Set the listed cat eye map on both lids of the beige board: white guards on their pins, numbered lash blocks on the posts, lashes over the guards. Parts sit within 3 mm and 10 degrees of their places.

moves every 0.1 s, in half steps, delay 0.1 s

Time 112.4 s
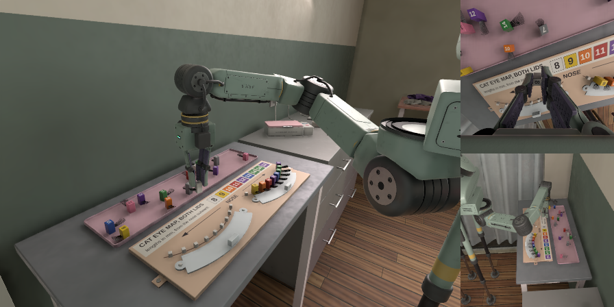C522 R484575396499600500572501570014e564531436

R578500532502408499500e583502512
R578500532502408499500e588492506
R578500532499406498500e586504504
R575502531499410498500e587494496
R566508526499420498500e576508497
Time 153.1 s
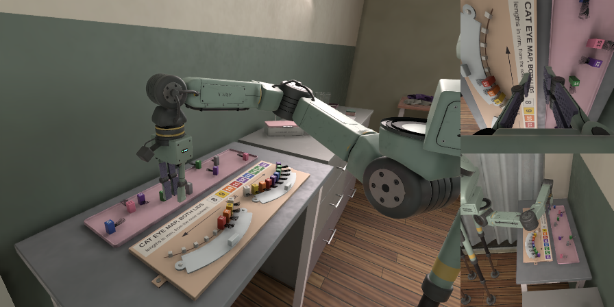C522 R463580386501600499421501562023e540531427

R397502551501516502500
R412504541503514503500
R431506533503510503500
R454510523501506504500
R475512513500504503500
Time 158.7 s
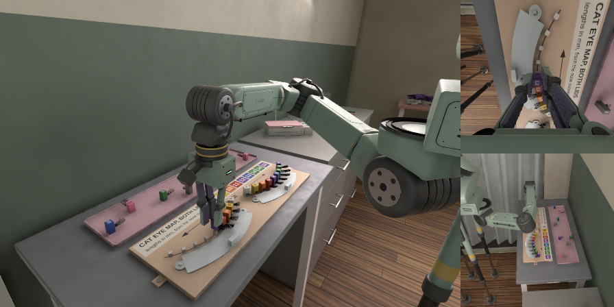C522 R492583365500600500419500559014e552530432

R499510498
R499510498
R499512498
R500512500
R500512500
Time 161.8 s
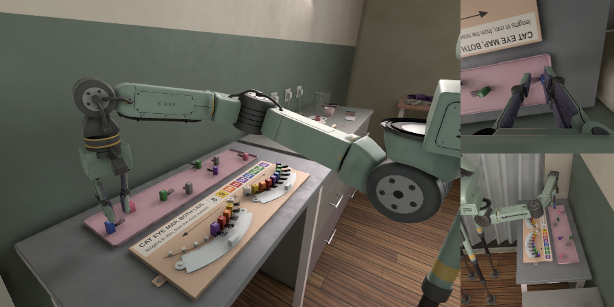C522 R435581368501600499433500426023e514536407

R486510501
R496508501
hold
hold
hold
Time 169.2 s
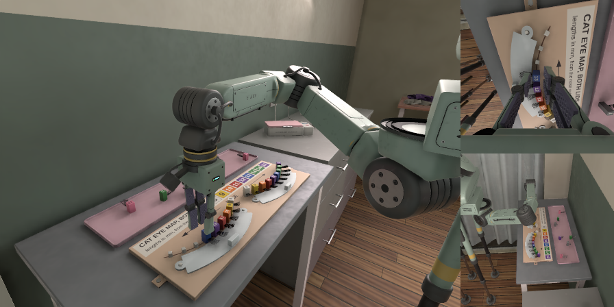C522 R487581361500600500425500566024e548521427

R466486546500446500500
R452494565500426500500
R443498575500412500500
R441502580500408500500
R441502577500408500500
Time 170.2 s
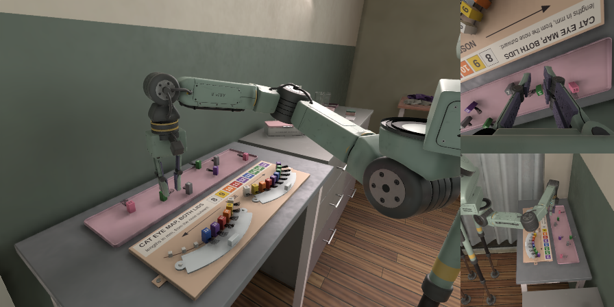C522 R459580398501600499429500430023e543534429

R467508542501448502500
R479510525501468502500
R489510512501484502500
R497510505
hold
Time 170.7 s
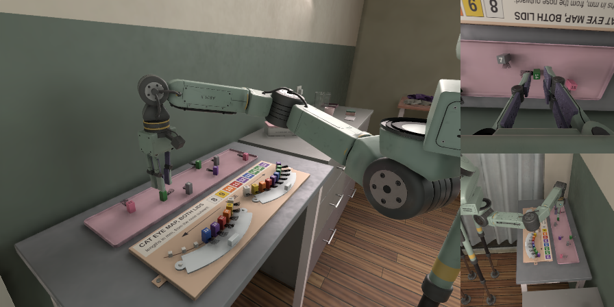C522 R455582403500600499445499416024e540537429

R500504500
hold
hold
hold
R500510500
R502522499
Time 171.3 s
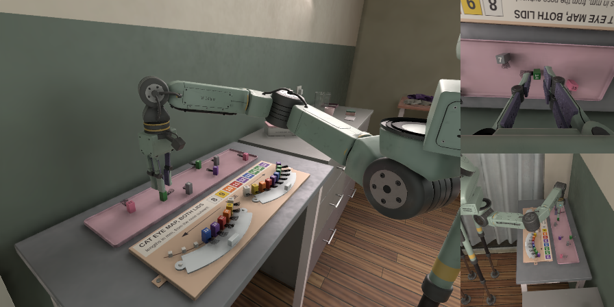C522 R455584403500600499445500417024e540537429

R502528499
R500524500
R500516500
R500512500
hold
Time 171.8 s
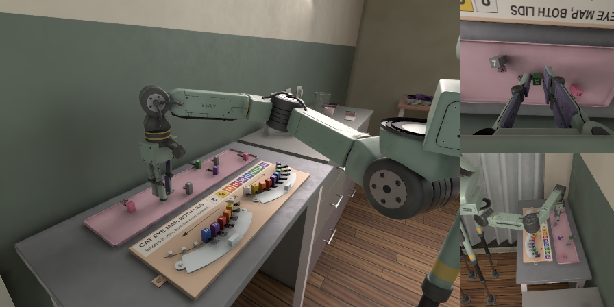C522 R455589403500600499445500417023e541540429

hold
hold
R500500500501500502485
hold
R500500500500500500500
hold
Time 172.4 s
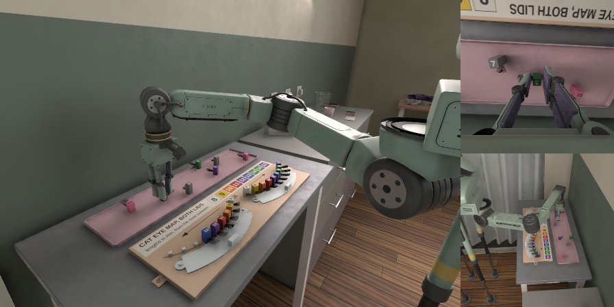C522 R455589403499600500445500417017e541540430

R500500500
hold
hold
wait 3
R500490500
R500472500
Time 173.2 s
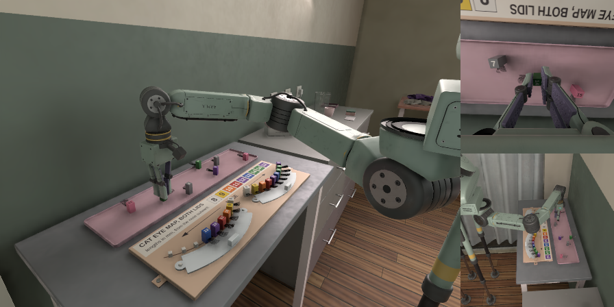C522 R455589403500600499445500417014e541540429

R500454497500502500500
R503446495500506500500
R509452485500518500500
R519458469500536500500
R529474447500558500500
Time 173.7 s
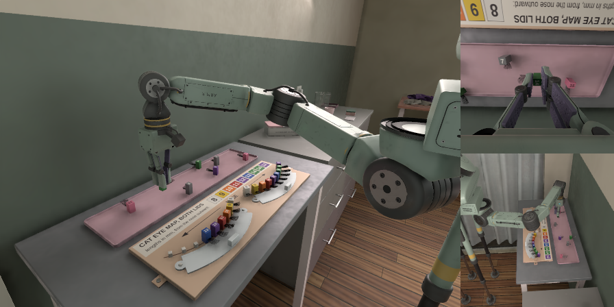C522 R457578401500600500438499422014e541533428

R538488430500580500500
R545498416499596498500
R548500414499600498500
R550502412499602498500
R550500412499602498500
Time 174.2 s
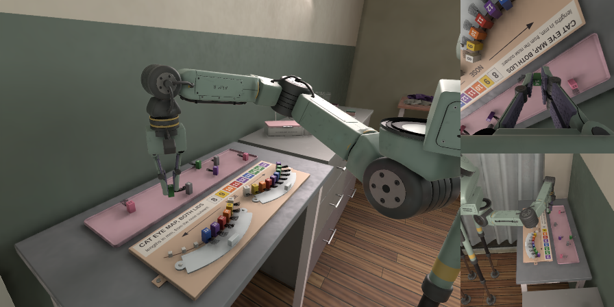C522 R467575382499600501401500485014e544525427

R548500414499600498500e497478490
R548500411498602501500e490484488
R545506419498594501500e484498490
R538512433499578498500e481504492
R524520454499556498500e482506494
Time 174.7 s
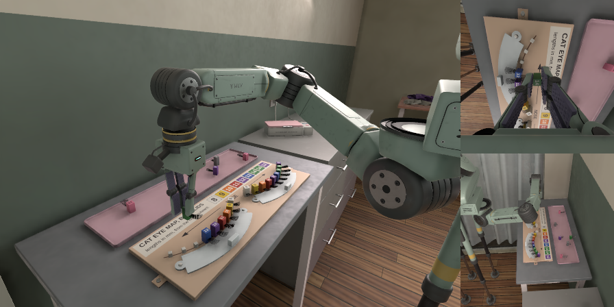C522 R479576360499600501424499564014e542521424

R513526471499534498500
R507528486500516500500
R503526495498506501500
R502518499
hold
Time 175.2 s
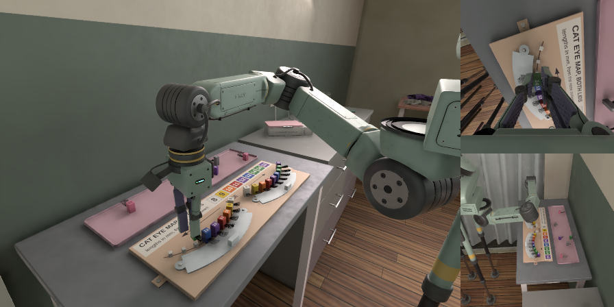C522 R482582355500600500440500580014e540523424

hold
hold
R498502501
R498506501
R498510501
R499510498
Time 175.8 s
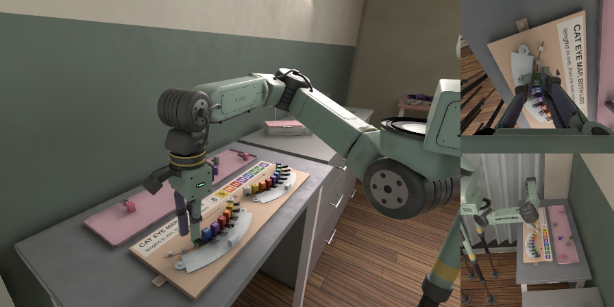C522 R482584355500600500439500580014e540523424

R499512498
R500512500
R501512502
R500512500
R500510500
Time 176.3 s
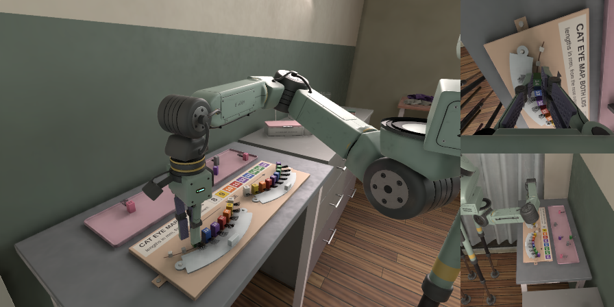C522 R482586355500600500439500580014e540525425

hold
hold
R500502500500500500510
R500502500500500500509
hold
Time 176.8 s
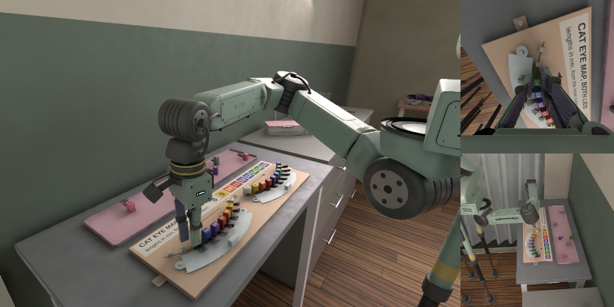C522 R482587355500600500439500580018e540525425

hold
R500496500
R500488500
R500478500
R499472506500504500500
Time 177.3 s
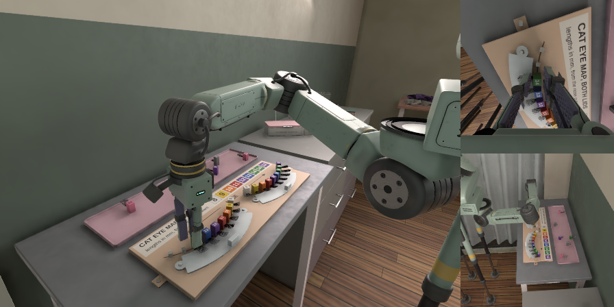C522 R482586355500600500439500580023e540524424

R499472514500512500500
R496474537500528500500
R495480563500548500500e540494517
R492490600500572500500e552522532
R491498621500588500500e561522533
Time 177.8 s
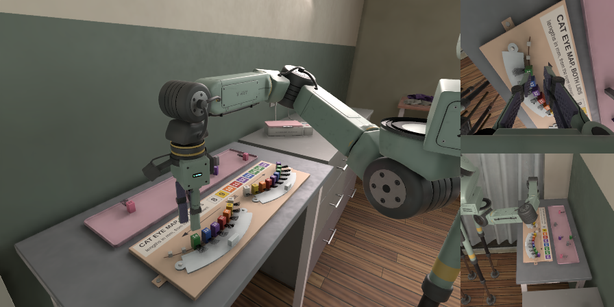C522 R481580365500600500461500592023e548523428

R488500634499600498500
R489500638502602499500
R490500635502600499500
R490500635503602500500
R490500635501602502500
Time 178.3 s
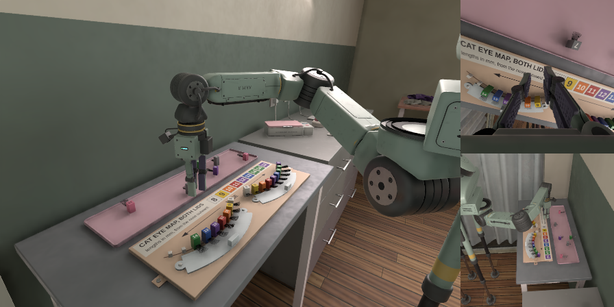C522 R478580399501600500546500589023e563522433

R488500634501600502500e522500505
R489500638500600500500e509524511
R488502634502598499500e499524508
R488502634502600499500e491512502
R489500631503600500500
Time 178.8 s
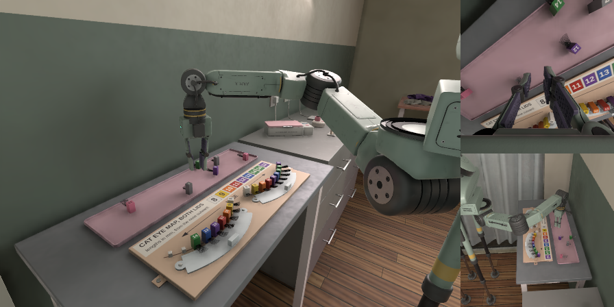C522 R476580433501600499598499520023e565525434

R491504611503584500500
R491506590503568500500
R492510556503542500500
R495512532503524500500
R497512513501510502500
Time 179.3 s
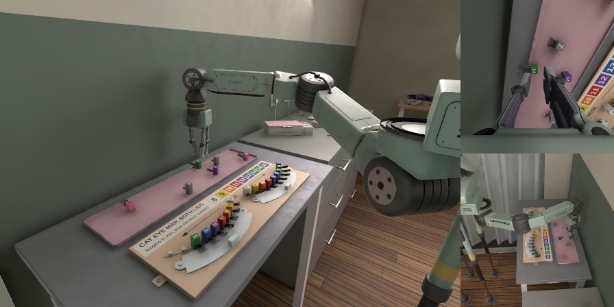C522 R474581457501600499592499461023e560526433

R498508504
R499504498
hold
hold
R500500500
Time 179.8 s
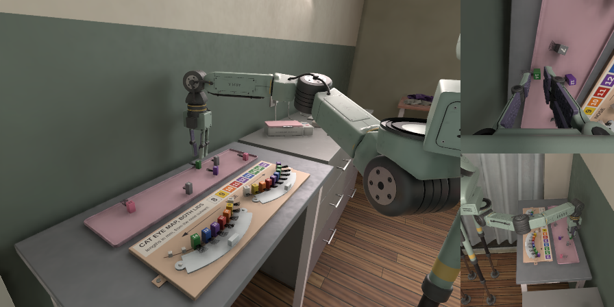C522 R474583457500600499591500458023e561527434

R500502500
R500512500
R500524500
R500528500
R499524498
R499516498
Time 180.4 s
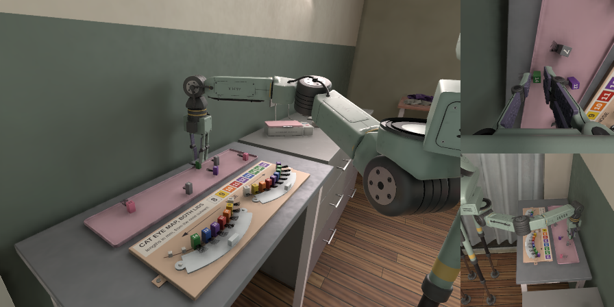C522 R473588457500600499591500458024e561529434

R500510500
hold
hold
hold
R500502500500500500485
hold
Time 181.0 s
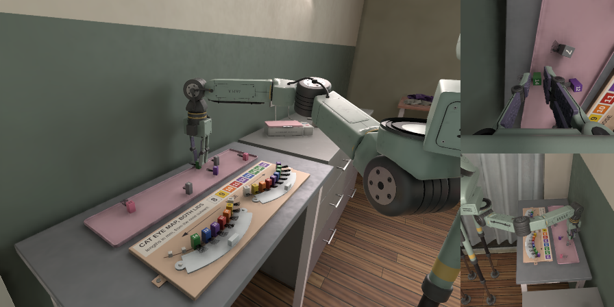C522 R473589457500600499591500458023e561529435

hold
hold
hold
hold
hold
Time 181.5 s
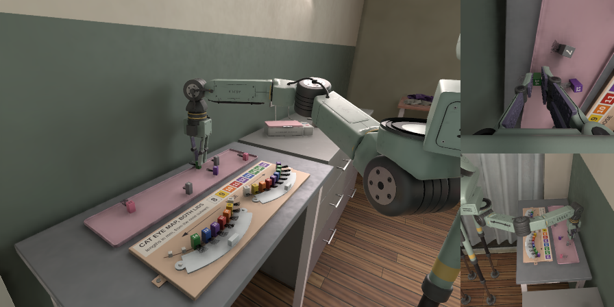C522 R473589457500600499591500458014e561529435

hold
R500490500
R500472500
R499454498500498500500
R499446493500494500500
R499448477500484500500
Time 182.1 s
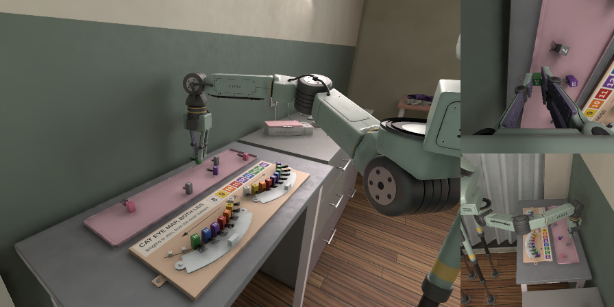C522 R473581457500600499592500460014e561526433

R502460455502470499500
R501474426502450499500
R501488398499432498500
R501498382499420498500
R503500378499416498500
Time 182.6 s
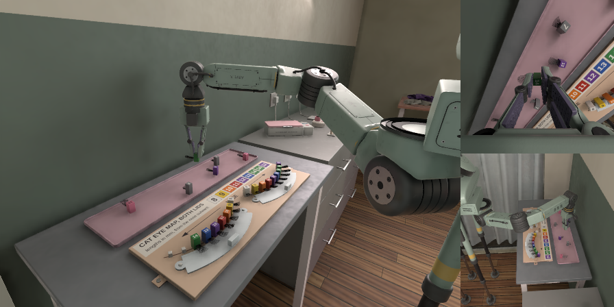C522 R474575437500600501600500506014e564522433

R504500375497416500500
R502500374497416500500
R502500374499414498500
R502500377499416498500e470514499
R503500378497418500500
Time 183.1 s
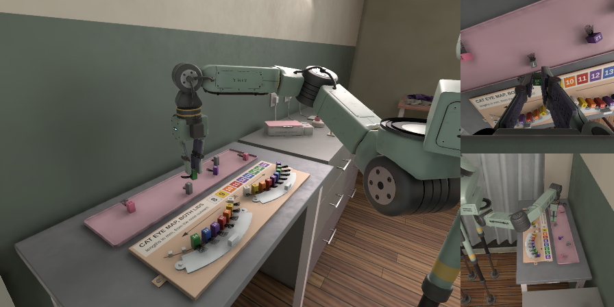C522 R475575405500600501569499572014e560522432

R503502378497418500500
R502500377500416500500
R500500378500416500500
R502500377499416498500
R502502379499418498500
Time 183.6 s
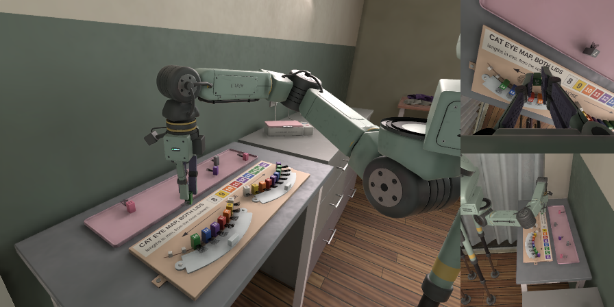C522 R476575374500600501502499600014e547525428

R504506388499424498500
R504512404498436501500
R501520432498454501500
R499526462497474500500
R499528480499486498500
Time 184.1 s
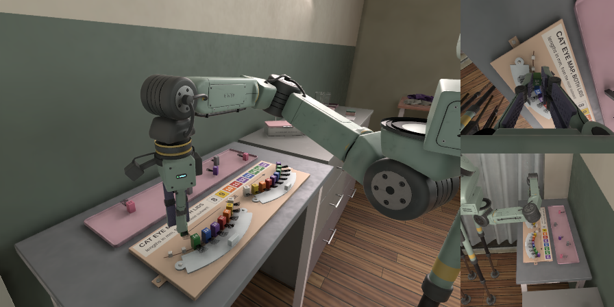C522 R476579352500600501454499589014e533528422

R499526493
R502518499
hold
hold
hold
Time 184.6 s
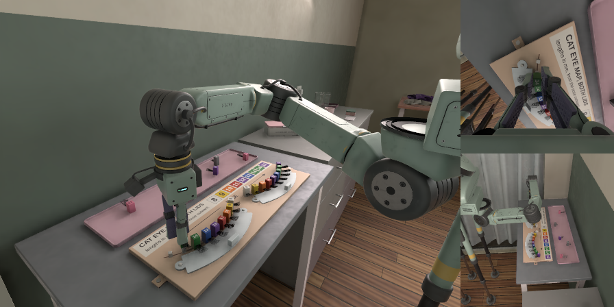C522 R477583352500600501452500588014e532529422

R497500500
R497504500
R497508497
R499510498
R500512500
R500512500
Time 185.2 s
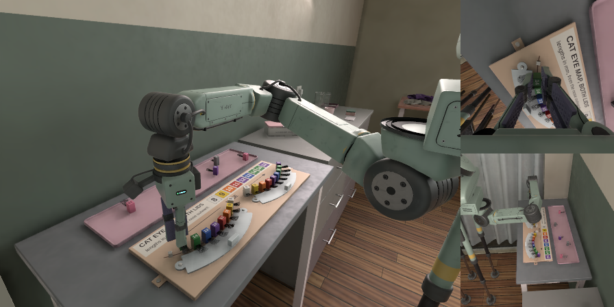C522 R476585351500600501452500588014e532530422

R500512500
R499512498
R497514500
hold
R497502500
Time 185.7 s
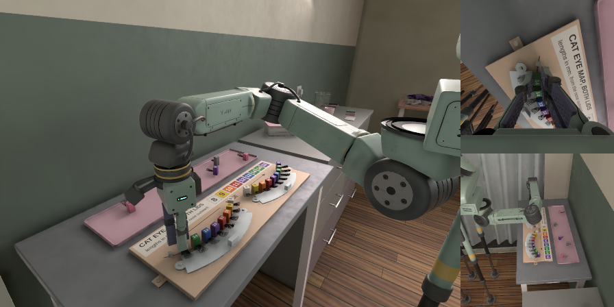C522 R476587352501600501452500588014e532531422

hold
hold
R499500498498500501510
R499500498498500501509
hold
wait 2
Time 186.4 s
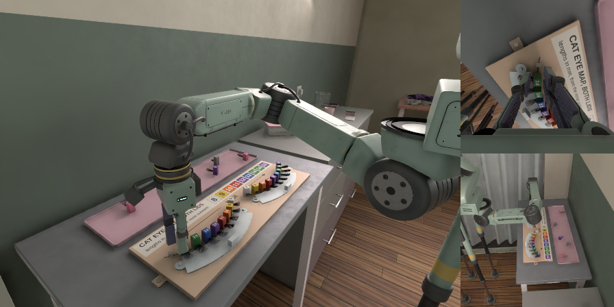C522 R476587351500600500452500588024e532532422

R500492500
R500482500
R500474503500502500500e502494499
R500470510500506500500
R503472529500520500500
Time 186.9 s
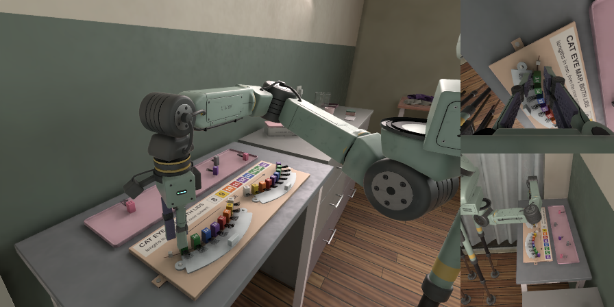C522 R476583352500600500453500588024e533530422

R508476550501538502500
R512488581500558500500
R517496608500576500500
R518500623500588500500
R519500624500590500500
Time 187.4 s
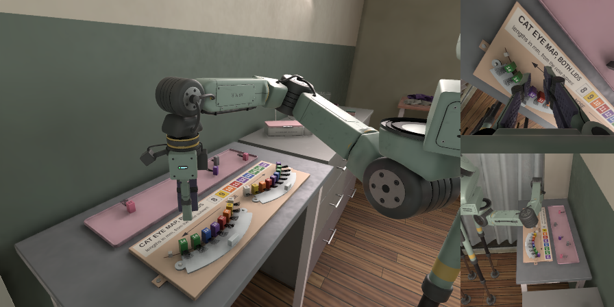C522 R479580374500600500506500600024e550526430

R518500623500588500500
R518500625500590500500e578494519
R518500623502588499500
R519500624502588499500
R518500623500588500500
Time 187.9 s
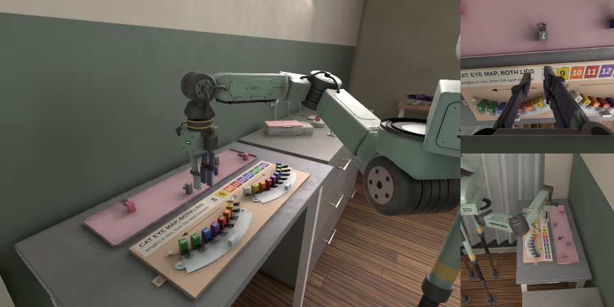C522 R484580406500600500576500566024e569524435

R518500623500588500500
R519500627502590499500
R518500623502588499500
R516502611503580500500
R513506591501566502500
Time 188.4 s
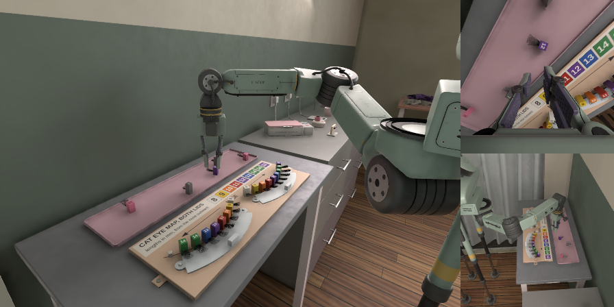C522 R488580437500600499600500494024e578522435

R507508559501542502500
R504510536502526499500
R501512514502512499500
R501510504
R500506500
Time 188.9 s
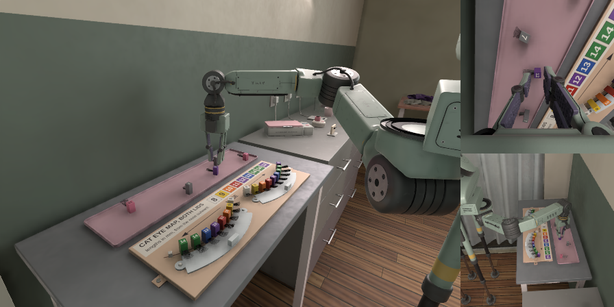C522 R489582446500600499596500471024e579523435

hold
hold
hold
R500512500
R500524500
R500530500
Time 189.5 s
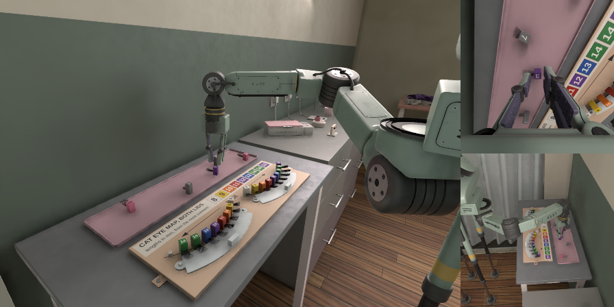C522 R489584446500600500596500472024e579524435

R500524500
R500516500
R500510500
R500506500
hold
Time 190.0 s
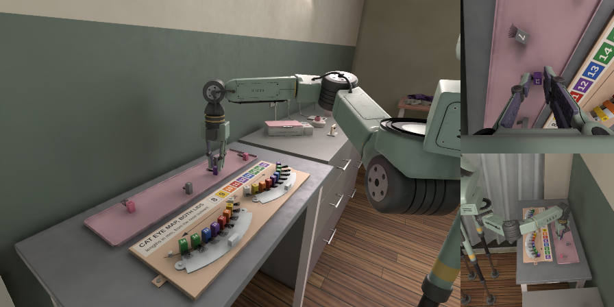C522 R489589446500600500596500472024e579525436

hold
R500500500500500500485
hold
hold
hold
hold
